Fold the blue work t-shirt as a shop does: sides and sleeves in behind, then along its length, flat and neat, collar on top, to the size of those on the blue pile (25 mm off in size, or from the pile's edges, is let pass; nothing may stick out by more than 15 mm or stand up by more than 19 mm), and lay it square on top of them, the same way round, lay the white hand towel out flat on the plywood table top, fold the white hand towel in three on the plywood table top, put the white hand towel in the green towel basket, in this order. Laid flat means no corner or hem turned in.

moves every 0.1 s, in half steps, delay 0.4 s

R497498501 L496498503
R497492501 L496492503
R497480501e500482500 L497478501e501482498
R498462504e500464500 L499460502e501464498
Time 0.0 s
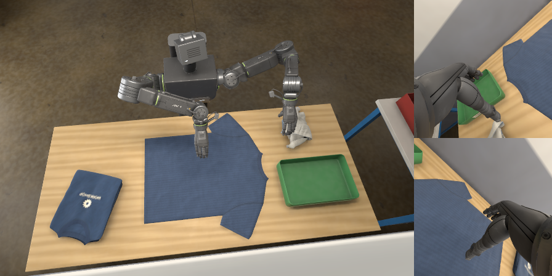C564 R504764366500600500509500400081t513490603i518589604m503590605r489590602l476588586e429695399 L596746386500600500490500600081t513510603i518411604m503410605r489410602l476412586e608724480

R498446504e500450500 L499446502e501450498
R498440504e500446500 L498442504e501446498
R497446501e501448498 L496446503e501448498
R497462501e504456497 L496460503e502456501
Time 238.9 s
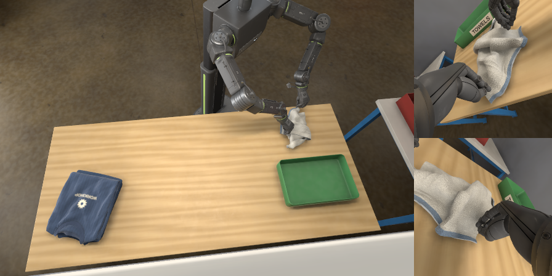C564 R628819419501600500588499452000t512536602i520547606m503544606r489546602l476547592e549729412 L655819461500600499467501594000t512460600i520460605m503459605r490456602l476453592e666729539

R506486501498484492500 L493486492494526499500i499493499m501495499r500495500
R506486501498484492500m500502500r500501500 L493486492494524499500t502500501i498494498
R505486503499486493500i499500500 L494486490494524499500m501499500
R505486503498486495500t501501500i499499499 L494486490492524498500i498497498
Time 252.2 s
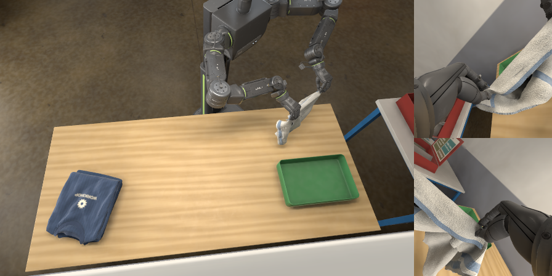C564 R610754398527593474567463436004t512528605i518545606m502544608r488541603l477540592e508707399 L654754434516593466460538584001t512472605i518459605m502458607r488459604l477461592e669703530

B516469422
B516469423
B515471426
Rr503492496 B514473432
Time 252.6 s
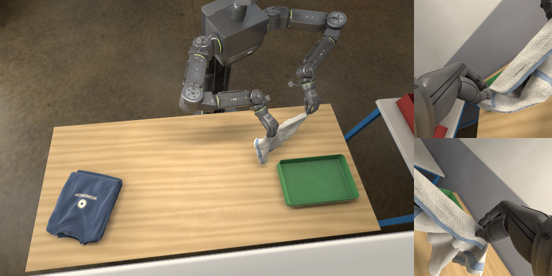C564 R576754374521593469552463423004t512528605i518545606m502544608r488542603l477540592e476707397 L627754400508593463478538590001t512472605i518459605m502458607r488459604l477461592e662703490

B513476440
B512480449
B509484459
Rr501494496 B506488471
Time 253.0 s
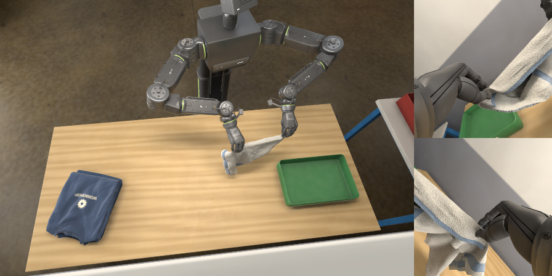C564 R535755356514593465533463413004t511528605i518545606m502544608r488542604l477540592e443707402 L590754371500593463499537593001t513472605i518459605m502458607r488459604l477461592e645703452

B504493483
hold
Rr501494497
hold
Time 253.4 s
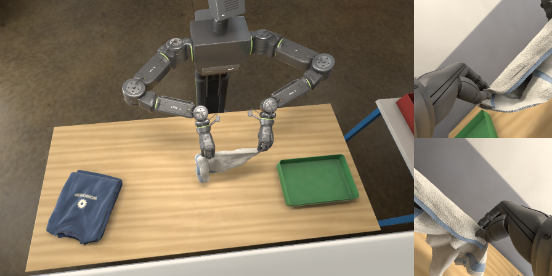C564 R507754350509593464520463410004t511528605i518545606m502544608r490541603l477540592e425707407 L564754357495593463512537592001t513472605i518459605m502458607r488459604l477461592e632703432

hold
hold
hold
hold
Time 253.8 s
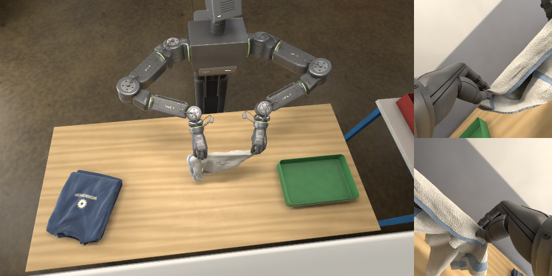C564 R504754350508593463519462409004t511528605i518545606m502544608r489541603l477540592e424707408 L561754355494593463514538592001t513472605i518459605m502458607r488459604l477461592e631703430

hold
hold
R501498503 L501498503
hold
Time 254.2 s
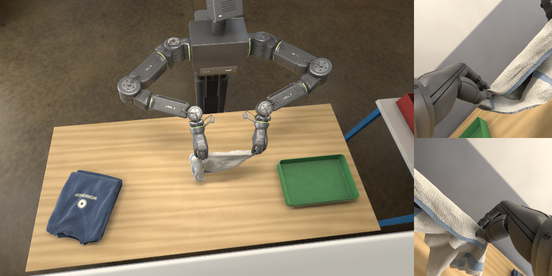C564 R504754350508593463519463409004t511528605i518545606m502544608r489541603l477540592e424707408 L561754355494593463514538592001t513472605i518459605m502458607r488459604l477461592e631703430

hold
hold
hold
hold
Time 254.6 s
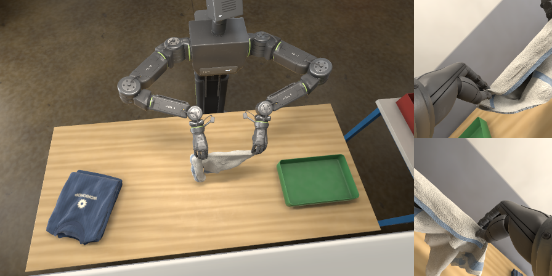C564 R504754350508593463519463409004t511528605i518545606m502544608r489541603l477540592e424707408 L561754355494593463514538592001t513472605i518459605m502458607r488459604l477461592e631703430

hold
hold
hold
hold
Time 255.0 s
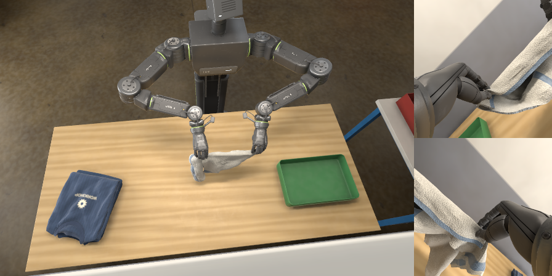C564 R504754350508593463519462409004t511528605i518545606m502544608r489541603l477540592e424707408 L561754355494593463514538592001t513472605i518459605m502458607r488459604l477461592e631703430

hold
hold
hold
hold
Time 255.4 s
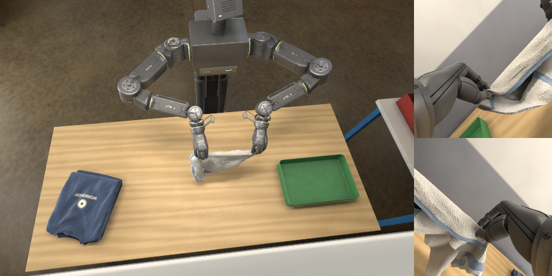C564 R504754350508593463519462409004t511528605i518545606m502544608r489541603l477540592e424707408 L561754355494593463514538592001t513472605i518459605m502458607r488459604l477461592e631703430

hold
hold
hold
hold
hold
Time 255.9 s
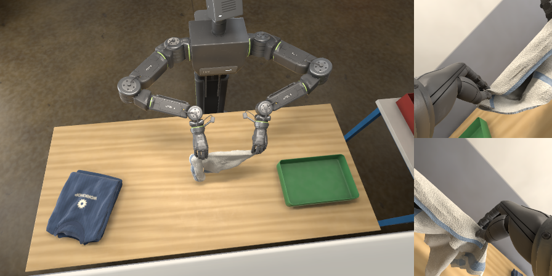C564 R504754350508593463519462409004t511528605i518545606m502544608r489541603l477540592e424707408 L561754355494593463514538592001t513472605i518459605m502458607r488459604l477461592e631703430

R501494503502496488500 L498472504495500502500
R503488504505494478500 L495444504490500502500
R504482505506490467500 L495420504486500501500
R506480506507490465500 L494414506486500501500e502472510
R507480504508488464500 L493412505484500501500e502468510
R508480502508490464500 L493412505486500501500e500468509
R508480502508490464500 L495412504485500503500e501468512
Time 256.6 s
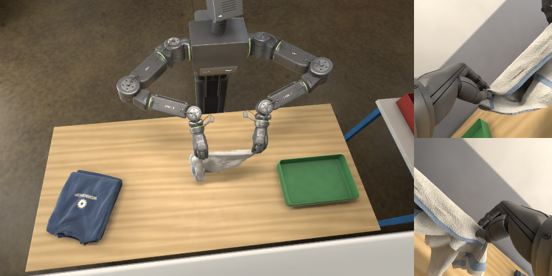C564 R505752350518592466518463409004t511528605i518545606m502544608r489541603l477540592e421708410 L560747355493591459514542590001t513472605i518459605m502458607r488459604l477461592e632701431

R508480502506490463500 L495412504485500503500
R508480502506488463500 L495412504483500502500
R510480503506488463500 L493412505483500502500
R518476505506490463500 L491414504483500502500
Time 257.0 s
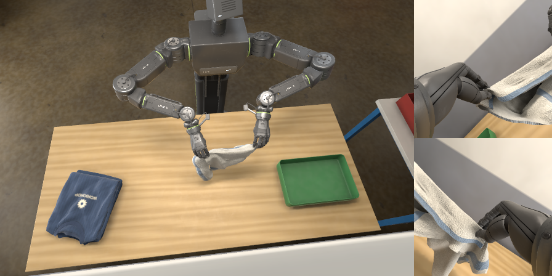C564 R507750351536589471516463408004t511528605i518545606m502544608r489541603l477540592e417710413 L559734356493588452513548587001t513472605i518458605m502458607r489459604l477461592e632696433

R527476505507490465500 L489418503485500503500e493470505
R534474504505490464500 L489418503486500501500
R537472504505490464500 L489418503484500501500
R538472504505490464500 L489420503483500502500
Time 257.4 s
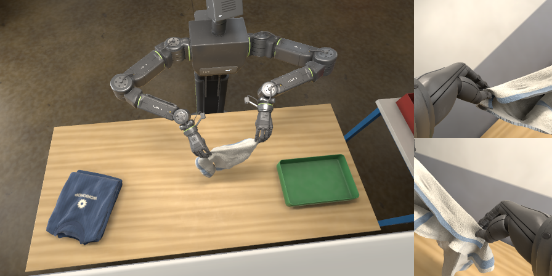C564 R510746351558578478514464408003t511528605i518545606m502544608r489541603l477540592e414713416 L558717356491582443512557581001t513472605i518458605m502458607r489459604l477461592e632692435

R537472506505490464500 L489420503483500502500
R537472506505490464500e514532491 L489420503483500502500
R538472504505490464500e516538491 L489420503483500502500
R540472505505490464500e522544489 L487420502483500502500
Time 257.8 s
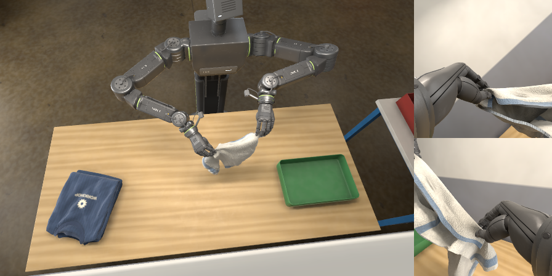C564 R516741351574566484512465407003t512528605i518544606m502544608r489540602l477540592e415717416 L556703356490577436512564576001t513471605i518458605m502458607r489459604l477461592e631687436

R537476504505492464500e526550489 L489426503485500503500
R527482505 L492446502
R514490503501498485500
L498488504497500501500
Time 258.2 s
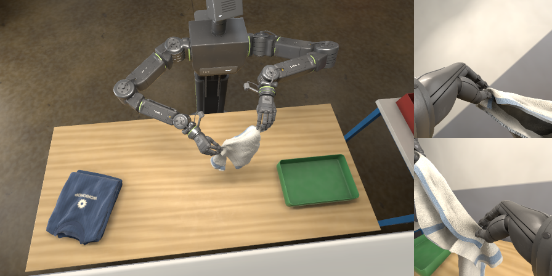C564 R522736352585552490511465407003t512528605i518545606m502544608r489540602l477540592e417723414 L554692355490571430511570570001t513471605i518458606m502458607r489459604l477461592e630683436

R501498503
R498498504500500500500
hold
hold
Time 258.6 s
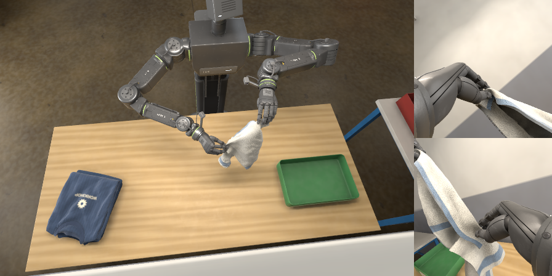C564 R526733352591540494509466406003t512528605i518545606m502544608r489540602l477540592e419728414 L553683355489567427510574566001t513471605i518458606m502458607r488459604l477461592e629681436

R501500503
hold
hold
L500500504
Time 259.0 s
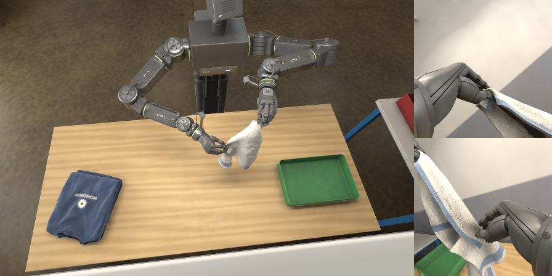C564 R526733352592540494509466406003t512528605i518545606m502544608r489540602l477540592e419728414 L553683355489567426510574566001t513471605i518458606m502458607r488459604l477461592e629681436

hold
L502498505
hold
hold
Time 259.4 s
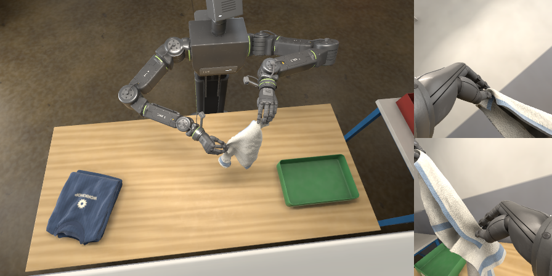C564 R527733352592540494509466406003t512528605i518545606m502544608r489540602l477540592e419728414 L553683355489567426510574566001t513471605i518458606m502458607r488459604l477461592e629681436

hold
hold
hold
hold
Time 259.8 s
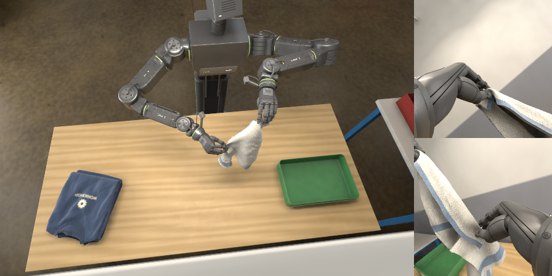C564 R527733352592540494509466406003t512528605i518545606m502544608r489540602l477540592e419728414 L553683355489567426510574566001t513471605i518458606m502458607r488459604l477461592e629681436

hold
hold
hold
hold
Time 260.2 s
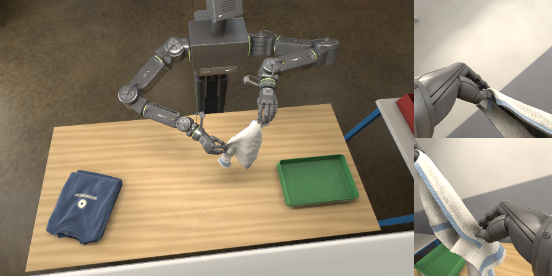C564 R527733352592540494509466406003t512528605i518545606m502544608r489540602l477540592e419728414 L553683355489567426510574566001t513471605i518458606m502458607r488459604l477461592e629681436

hold
hold
hold
hold
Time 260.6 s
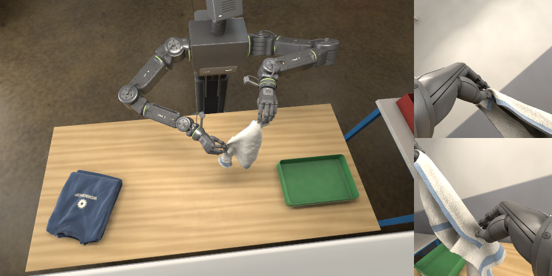C564 R527733352592540494509466406003t512528605i518545606m502544608r489540602l477540592e419728414 L553683355489567426510574566001t513471605i518458606m502458607r488459604l477461592e629681436

hold
hold
hold
hold
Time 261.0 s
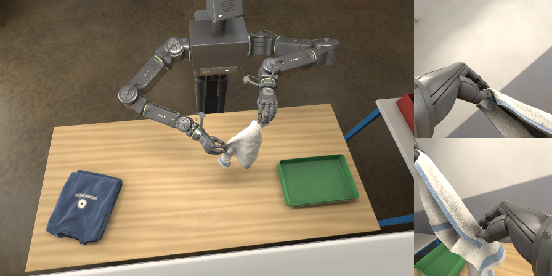C564 R527733352592540494509466406003t512528605i518545606m502544608r489540602l477540592e419728414 L553683355489567426510574566001t513471605i518458606m502458607r488459604l477461592e629681436

hold
hold
hold
hold
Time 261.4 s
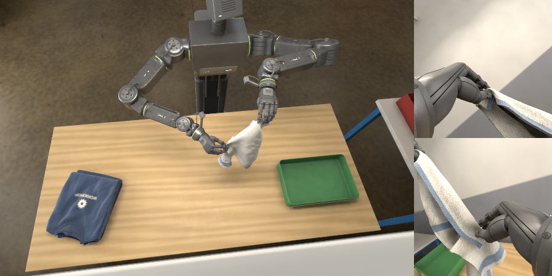C564 R527733352592540494509466406003t512528605i518545606m502544608r489540602l477540592e419728414 L553683355489567426510574566001t513471605i518458606m502458607r488459604l477461592e629681436

hold
hold
hold
Rt506541477
Rt505536482i498480490m502488492r501499499l499503501
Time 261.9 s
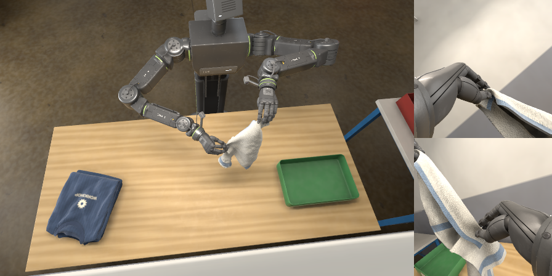C564 R527733352592540494509466406003t512528605i518545606m502544608r489540602l477540592e419728414 L553683355489567426510574566001t513471605i518458606m502458607r488459604l477461592e629681436

Rt502514495i499499499m501506499r500510501l497513502
Rt500488500i500521500m500520498r499524501l499527501
Rt499478500i500522500m498524498r500526500l501527499
Rt499475499i500520498m499521497r501518499
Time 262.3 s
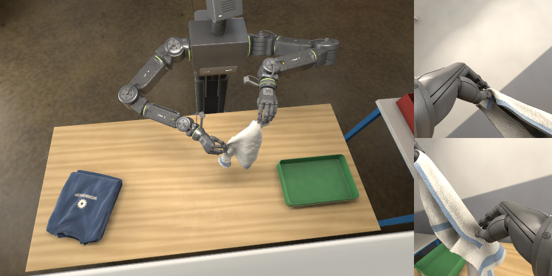C564 R527733352592540494509466406004t512528605i518545606m503544608r489540602l476541592e419728414 L553683355489567426510574566001t513471605i518458606m502458607r488459604l477461592e629681436

Rt500486499i500512498m499511498r501509499l502508498
Rt500496500i500505499m500503500r500505499l501504499
hold
Rt500501500
